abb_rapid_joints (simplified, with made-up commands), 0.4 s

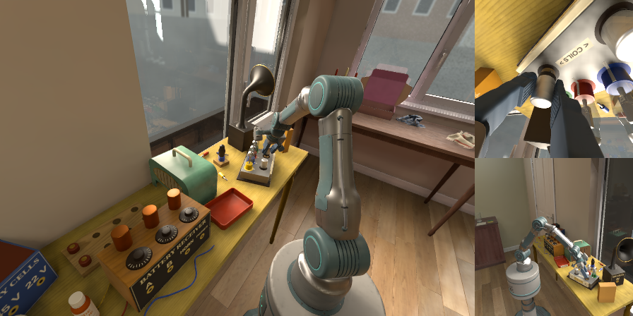R joints 66 29 102 7 24 -14, 308 -589 1047, 22 -37 -90, 85 53 -1, 29. Torso joints 224. Base. Camera 227 395 1645, 19 -81 -56, -95 -29 9
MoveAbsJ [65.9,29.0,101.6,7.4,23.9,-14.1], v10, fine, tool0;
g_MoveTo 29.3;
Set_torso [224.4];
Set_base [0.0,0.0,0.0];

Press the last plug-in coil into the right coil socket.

MoveAbsJ [64.8,29.0,101.8,1.0,23.5,-2.4], v80, fine, tool0;
g_MoveTo 1.3;
Set_base [-0.1,0.0,0.0];
